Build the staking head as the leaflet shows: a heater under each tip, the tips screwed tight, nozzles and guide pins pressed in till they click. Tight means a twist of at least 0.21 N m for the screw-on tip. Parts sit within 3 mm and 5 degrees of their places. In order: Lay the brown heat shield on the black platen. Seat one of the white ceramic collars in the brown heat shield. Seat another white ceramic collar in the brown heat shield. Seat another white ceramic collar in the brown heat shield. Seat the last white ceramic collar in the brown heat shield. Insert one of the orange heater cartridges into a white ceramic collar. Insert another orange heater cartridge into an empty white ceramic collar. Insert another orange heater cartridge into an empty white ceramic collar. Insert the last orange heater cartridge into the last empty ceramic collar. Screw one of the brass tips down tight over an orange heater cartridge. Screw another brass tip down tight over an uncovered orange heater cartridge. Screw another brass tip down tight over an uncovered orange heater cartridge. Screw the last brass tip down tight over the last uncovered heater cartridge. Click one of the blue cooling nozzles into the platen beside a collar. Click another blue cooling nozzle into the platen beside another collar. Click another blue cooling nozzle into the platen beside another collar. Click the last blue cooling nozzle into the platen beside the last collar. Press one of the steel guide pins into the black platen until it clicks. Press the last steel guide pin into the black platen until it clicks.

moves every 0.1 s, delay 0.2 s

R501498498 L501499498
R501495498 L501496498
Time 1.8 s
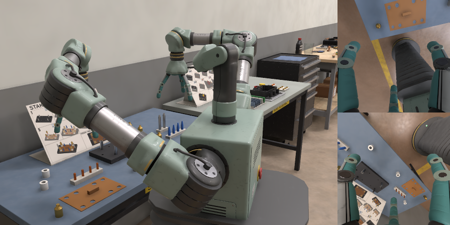C517 R508593608500600500464500407142t500418647i571541647m429541647e575539584 L429594509500600500536500593142t500582647i571459647m429459647e439548440

R501488498e497491501 L501489498e501491503
R501480498e497482501 L501480498e501482503
R501473498e497474501 L501473498e500475503
R501473498e497473502 L501473498e499475502
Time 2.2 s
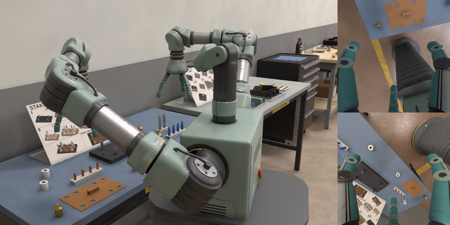C517 R508591608500600500464500407142t500418647i571541647m429541647e575539584 L429592509500600500536500593142t500582647i571459647m429459647e439547440

R501479498e497479503 L501479498e498481502
R500488499 Le499490503
hold
hold
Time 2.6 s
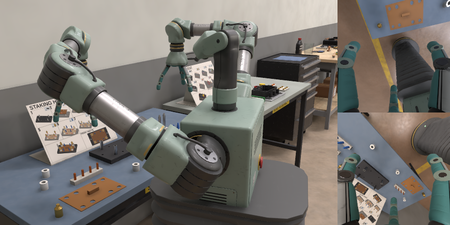C517 R509583608500600500464500407142t500418647i571541647m429541647e575529584 L429584509500600500536500593142t500582647i571459647m429459647e439538440

hold
hold
L501498498
hold
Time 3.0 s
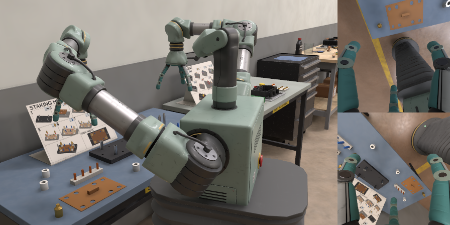C517 R508583608500600500464500407142t500418647i571541647m429541647e575529584 L429584509500600500536500593142t500582647i571459647m429459647e439538440

R501498498 B499499503
B498496510
B496492518
B494488526
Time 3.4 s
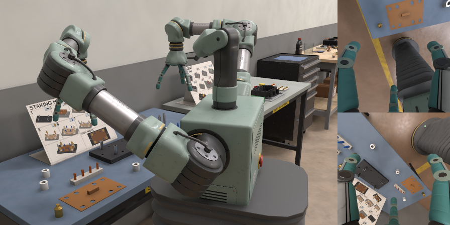C517 R508583608500600500465500407142t500418647i571541647m429541647e575529584 L429584508500600500535500594142t500582647i571459647m429459647e439538440

B492484534
B490480542
B489477549
B488475556
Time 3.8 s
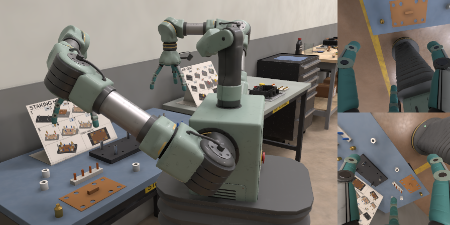C517 R498583609500600500474500403142t500418647i571541647m429541647e567529592 L430584502500600500525500597142t500582647i571459647m429459647e448538435

B486472562
B485469568
B485467572
B484465576
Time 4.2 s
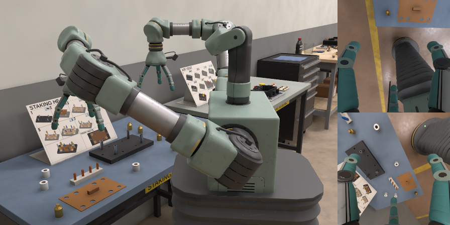C517 R484583609500600500490500401142t500418647i571541647m429541647e557529601 L433584492500600500510500599142t500582647i571459647m429459647e459538429

B483464579
B483462582
B483461584
B482461585
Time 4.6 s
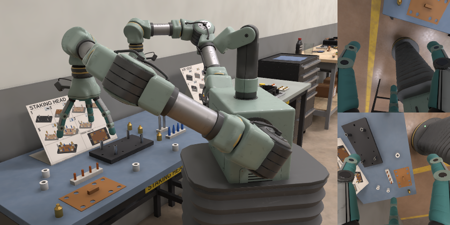C517 R461583603500600500516500401142t500418647i571541647m429541647e531529615 L442584477500600500484500599142t500582647i571459647m429459647e485538423

B482462584
B483462583
B483463581
B483464579
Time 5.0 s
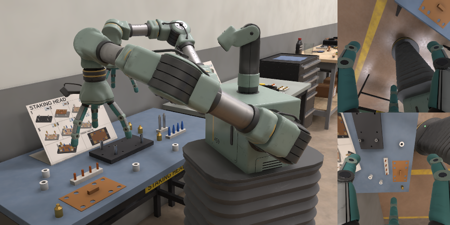C517 R443583594500600500537500407142t500418647i571541647m429541647e511529620 L452584467500600500463500593142t500582647i571459647m429459647e503538422

B484465575
B485467571
B486470566
B487473561
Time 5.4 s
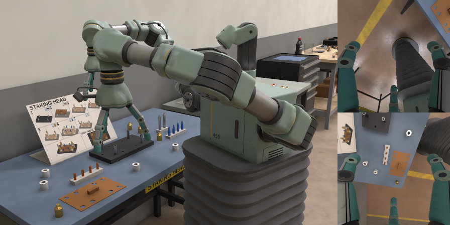C517 R427583580500600500557500418142t500418647i571541647m429541647e487529621 L465584458500600500443500582142t500582647i571459647m429459647e525538427

B488475554
B489478547
B491482540
B492486533
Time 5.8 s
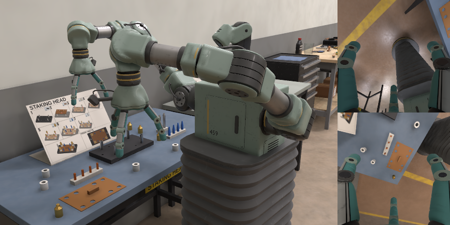C517 R417583567500600500571500429142t500418647i571541647m429541647e468529618 L475584454500600500429500571142t500582647i571459647m429459647e541538434

B494489525
B496492516
B498496508
hold
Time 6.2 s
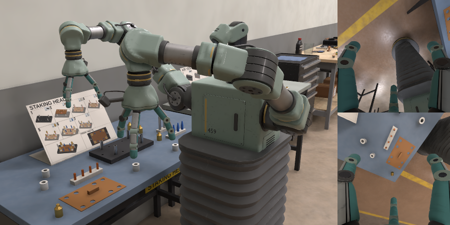C517 R413583560500600500577500436142t500418647i571541647m429541647e458529615 L481584453500600500423500564142t500582647i571459647m429459647e550538439

hold
hold
hold
hold
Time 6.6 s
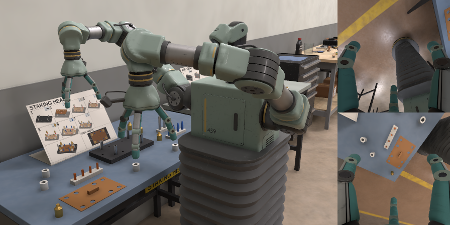C517 R413583559500600500577500437142t500418647i571541647m429541647e457529614 L482584452500600500423500563142t500582647i571459647m429459647e551538440

R507491491494496502500t500506500i495497500m505497500
R513482480488491504500t500512500i490494500m510494500
R523469467479485508500t500511500i490494500m510494500
R532458461471480510500t500509499i491495499m509495499
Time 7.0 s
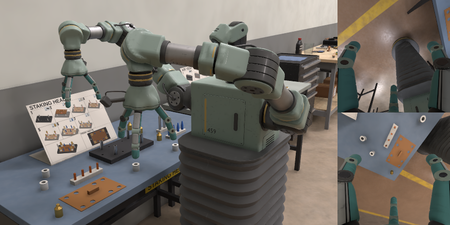C517 R413582558499600497579498438139t500422647i567539647m433539647e457529615 L482584453500600500423500563142t500582647i571459647m429459647e550538440

R543445461463476512500t500506500i491495500m509495500
R552435467457473512500t500505500i490495500m510495500
R559428480452471512500t500506500i490494500m510494500e487567535
R562427494450470510500t500507500i490494500m510494500e477580526
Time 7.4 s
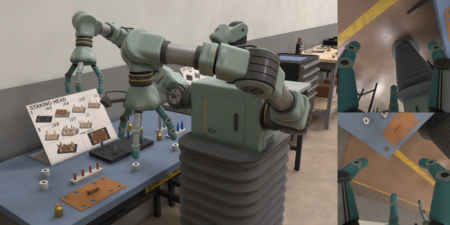C517 R426565543494590457593489464109t500435647i553531647m447531647e458540627 L482584452500600500423500563142t500582647i571459647m429459647e550538440

R562431510449469509500t500508500i490494500m510494500
R560439523451469507500t500508500i490494500m510494500
R555449534454470505500t500508500i490494500m510494500
R550460542457470504500t500508500i490494500m510494500e445583445
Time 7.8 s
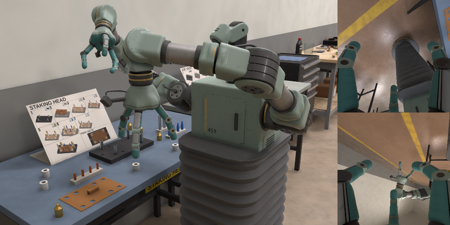C517 R446541544510552415599488504084t500445647i541524647m459524647e449568633 L482584453500600500423500563142t500582647i571459647m429459647e550538440

R546471552457467504500t500508500i489494500m511494500e447575428
R543481561456464504500t500511500i489494500m511494500
R536493571455461504500t500512500i490494500m510494500
R530506577455458505500t500512500i495497500m505497500
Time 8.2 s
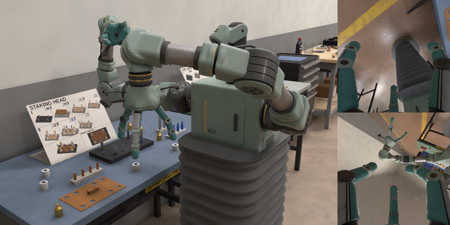C517 R462529560542508409591503542057t500456647i528516647m472516647e432593612 L482584452500600500423500563142t500582647i571459647m429459647e550538440

R520521578456456507500t500512500i496498500m504498500
R512534575457455509500t500506499i498499499m502499499
R502547567458454512500t500506498i490494496m510494496e493521397
R493558559458453515500t500503500i500499500m501500500e500511394
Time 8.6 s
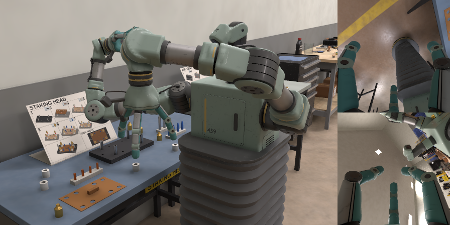C517 R470532586578472444562537569038t500470647i522513647m478513647e426608583 L482584452500600500423500563142t500582647i571459647m429459647e551538440

R484567547459454518500t500503501i502501501m498501501e506497393
R477574536459455520500t500503501e513488397
R470580521459456523500t500506498i493496497m507496497e520478400
R465583507459457525500t500501500i501501500m499500500e527471405
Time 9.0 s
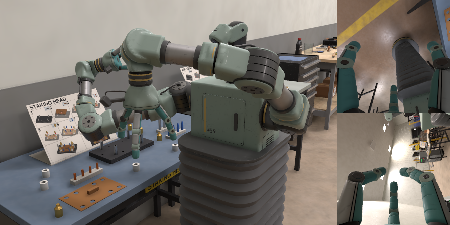C517 R466553605596473505518576562034t500474647i521512646m479512646e428609549 L482584452500600500423500563142t500582647i571459647m429459647e551538440

R460582491459460527500e532463412
R458580477460463529500e536458421
R458574462460466530500i502501501e540453429
R458568450460469531500
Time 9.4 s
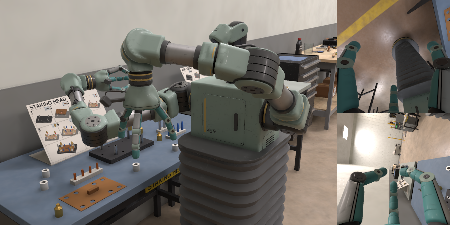C517 R453582606584513552475595518033t500475646i521512646m479512646e438599521 L482584452500600500423500563142t500582647i571459647m429459647e551537440

R460559439459473532500
R462551431458476533500
R464540423457480534500
R466530419457484534500e539449473
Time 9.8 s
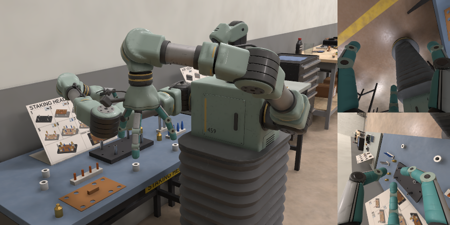C517 R439605587553563557448577463034t500475647i522513647m478512646e452583503 L482584452500600500423500563142t500582647i571459647m429459647e550537440

R470518421459488532500e536451480
R475508427462492530500
R481500441468496525500
R486496455474498520500
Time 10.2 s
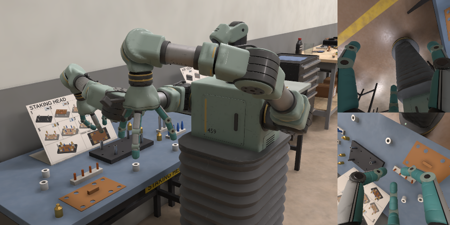C517 R429614563521594528439535429034t500475647i522513647m478512646e462571497 L482584452500600500423500563142t500582647i571459647m429459647e550537440

R492495473484500512500
R497496487491500506500
hold
hold
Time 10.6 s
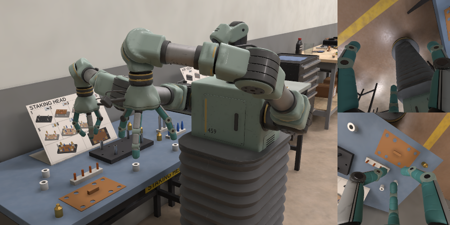C517 R424614547501600500437501423034t500475647i522513647m478512646e469561495 L482584452500600500423500563142t500582647i571459647m429459647e550537440

hold
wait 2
R502498501
R503497501 L502499500
hold
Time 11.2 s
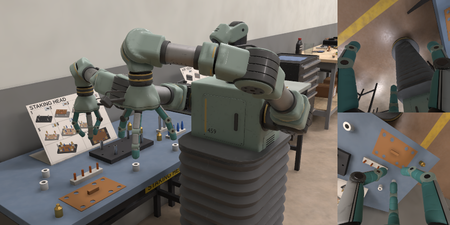C517 R424614547501600499437500423034t500475647i522513647m478512646e469561495 L482584452500600500423500563142t500582647i571459647m429459647e550537440

hold
hold
R503513501 L519499485500494500500
R504529502 L537499469500488500500
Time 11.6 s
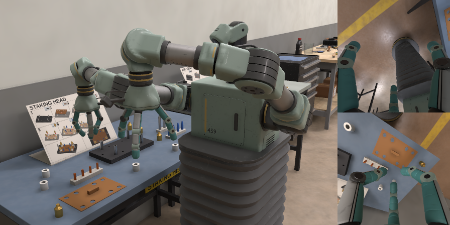C517 R424613547501600499437500423034t500475647i522513647m478512646e469560495 L482584452500600500423500563142t500582647i571459647m429459647e550537440

R505549502501500500500 L551499455500483500500
R505562501501500501500 L557499451500482500500
R504571501 L557499451500481500500
R503575502501500501500e499572497 L557499452500481500500
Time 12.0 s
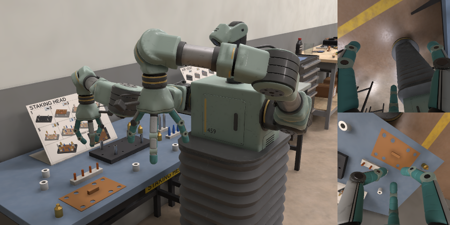C517 R425624548501600499437500423034t500475647i522513647m478512646e468567494 L493584443500600500415500553142t500582647i571459647m429459647e560537434

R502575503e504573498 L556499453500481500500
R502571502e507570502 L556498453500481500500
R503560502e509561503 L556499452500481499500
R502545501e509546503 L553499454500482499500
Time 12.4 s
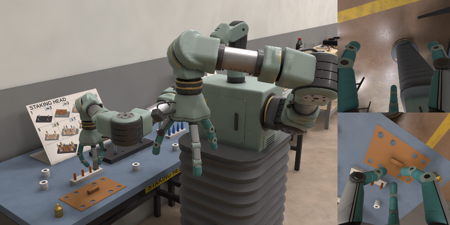C517 R425652548500600501437501423034t500475647i522513647m478512646e467595492 L514584425499600500405499531142t500582647i571459647m429459647e584539424

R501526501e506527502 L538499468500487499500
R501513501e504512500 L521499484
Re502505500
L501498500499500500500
